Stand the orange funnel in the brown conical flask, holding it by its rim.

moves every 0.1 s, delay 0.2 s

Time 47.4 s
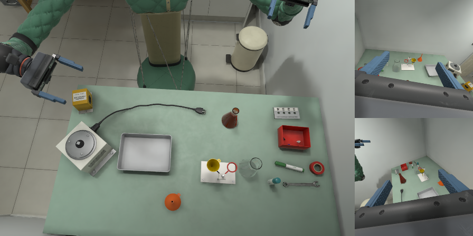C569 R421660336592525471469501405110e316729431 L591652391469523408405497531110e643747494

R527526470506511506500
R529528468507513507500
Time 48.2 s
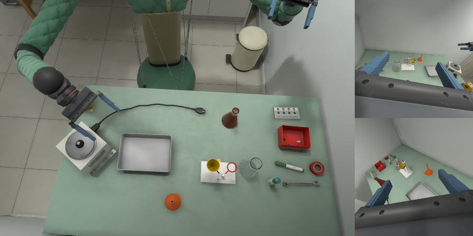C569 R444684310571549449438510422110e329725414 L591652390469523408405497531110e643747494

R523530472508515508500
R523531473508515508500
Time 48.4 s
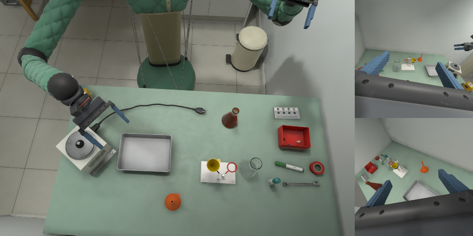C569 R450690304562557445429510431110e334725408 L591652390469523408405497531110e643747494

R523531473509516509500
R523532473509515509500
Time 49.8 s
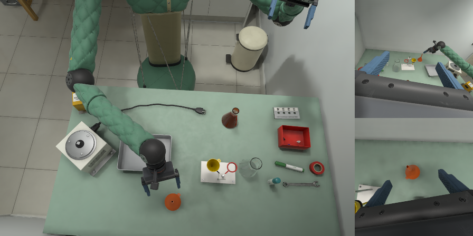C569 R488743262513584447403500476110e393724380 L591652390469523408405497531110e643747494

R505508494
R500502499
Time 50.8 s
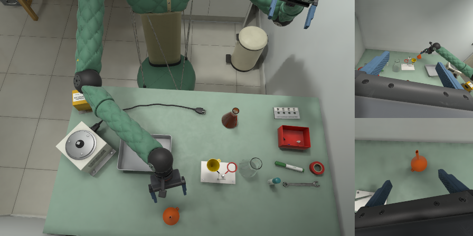C569 R493749257513584447403500476110e401725379 L591652391469523408405497531110e643747494

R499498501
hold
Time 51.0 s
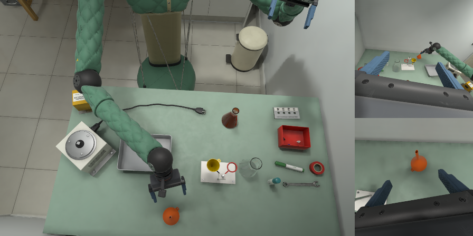C569 R493749258513584447403500476110e401725379 L591652391469523408405497531110e643747494

R499499496
R498501488
R498505477
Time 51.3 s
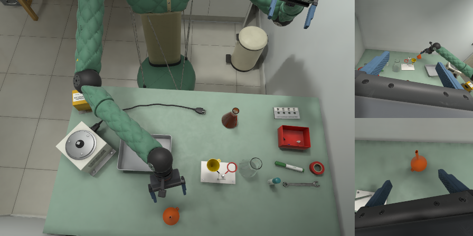C569 R493749258513584447403500476110e401724379 L591652391469523408405497531110e643747494

R497510468
R497519466
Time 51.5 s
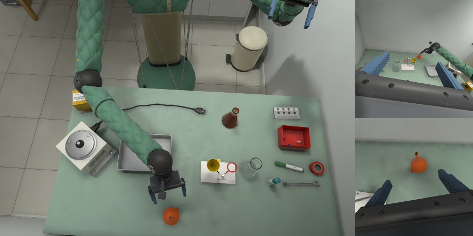C569 R493749255513584447403500476110e402723378 L591652391469523408405497531110e643747494

R499532473
R500540482
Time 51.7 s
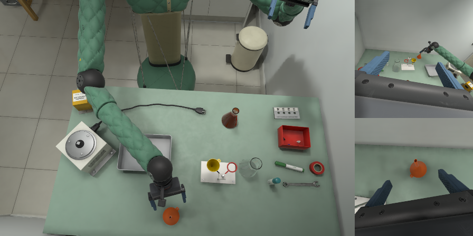C569 R492752248513584447403500476110e407721377 L591652391469523408405497531110e643747494

R499541490
R499536495
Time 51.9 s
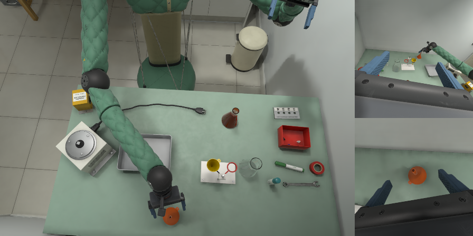C569 R492759242513584448403500476110e413719376 L591652390469523408405497531110e643747494

R499530497
R501524498499500500489
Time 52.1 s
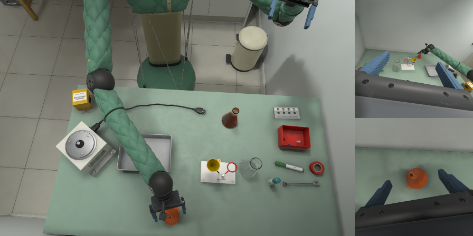C569 R493768239513584447403500476110e418720376 L591652390469523408405497531110e643747494

R500517498
R499514499
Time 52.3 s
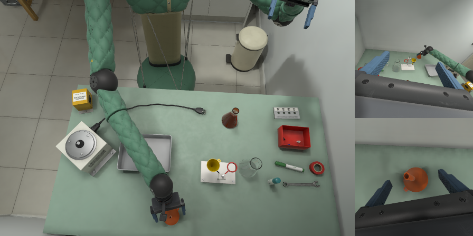C569 R493775238513584447403500476110e421721377 L591652391469523408405497531110e643747494

R499511500
R499508501
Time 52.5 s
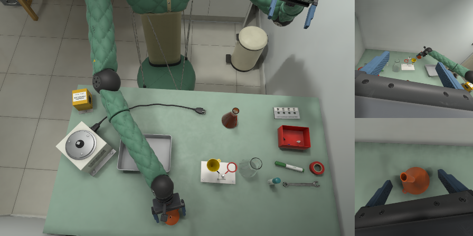C569 R493780237513584447403500476099e423721377 L591652391469523408405497531110e643747494

R499505501
R499502501
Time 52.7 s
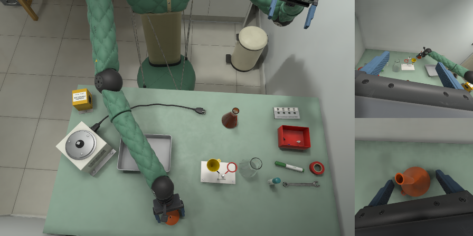C569 R493783236513584447403500476099e425721377 L591652391469523408405497531110e643747494

hold
hold
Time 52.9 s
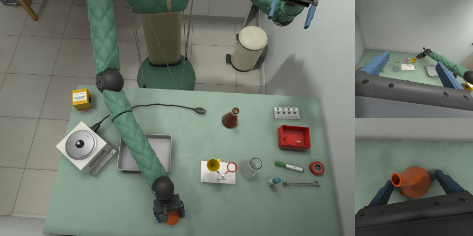C569 R493784236513584447403500476099e426721377 L591652391469523408405497531110e643747494

R498498503500500500469
hold
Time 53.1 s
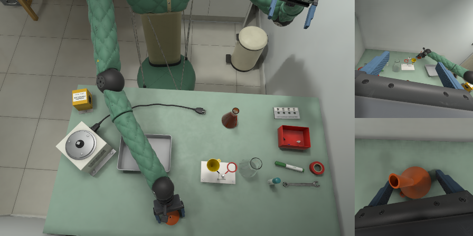C569 R493785236513584447403500476099e427721377 L591652391469523408405497531110e643747494

hold
R499497502
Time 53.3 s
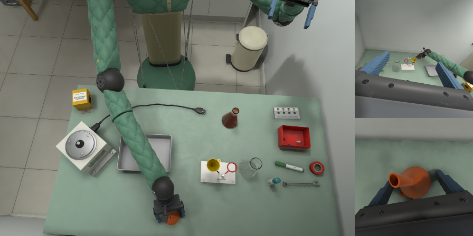C569 R493785236513584447403500476099e427721377 L591652391469523408405497531110e643747494

hold
hold
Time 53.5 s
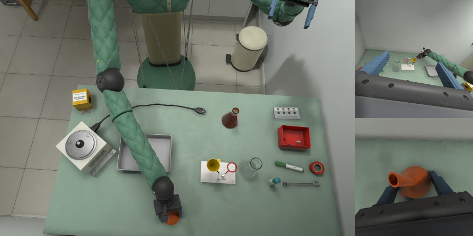C569 R493785236513584447403500476074e427721377 L591652391469523408405497531110e643747494

hold
R499498502500500499495
hold
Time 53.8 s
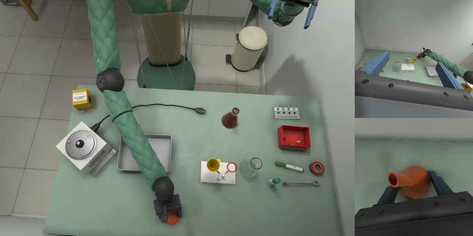C569 R493785236513584447403500476073e427721377 L591652391469523408405497531110e643747494

hold
hold
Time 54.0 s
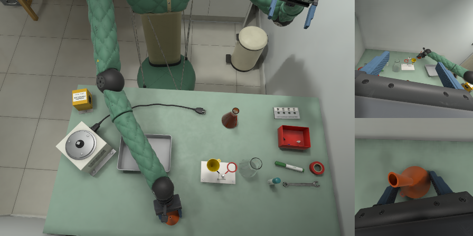C569 R493785236514584447403500476072e427721377 L591652391469523408405497531110e643747494

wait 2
R498490503500500500492 L499500499
R498483504 L498503496500500501500
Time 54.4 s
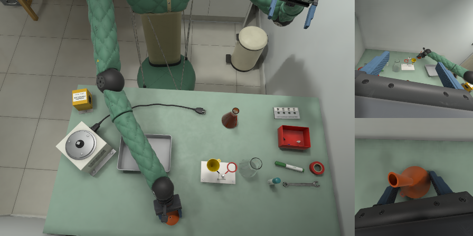C569 R493785236514584447403500476072e427721377 L591652391469523408405497531110e643747494

R497475506 L498506493500499502500
R498471508502500498500e503495496 L498508491500499502500
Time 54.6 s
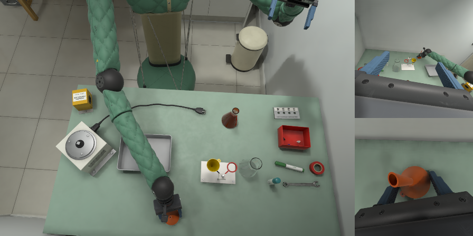C569 R493783236513584447403500476072e426721377 L591653390469523408405497531110e643747494

R502463512508501495500 L498509489500499503500
R506458518513501493500 L498510488500499504500
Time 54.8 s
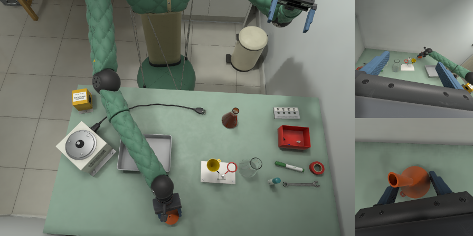C569 R493778237513584447403500476071e422721377 L591655388469523408405495530110e642748494

R511457523515500491500 L499510487500498504500
R516461527517500490500 L498510487500498503500
